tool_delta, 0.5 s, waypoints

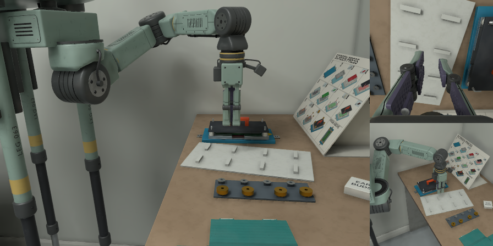R 117 225 779, 0 100 1, 14 -1 99, 24. Base. Camera 339, -1 29 96, 100 4 0

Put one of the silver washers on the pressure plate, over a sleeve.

R521336557501500501500 B500500500
